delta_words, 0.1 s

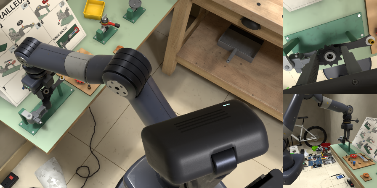R -272 1027 576, 1 100 0, 56 0 83, 44. Base. Camera 1147, 5 87 49, 100 -6 0

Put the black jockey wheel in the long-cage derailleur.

R down 7 away 1 tipaway 0 close 8 B500500500
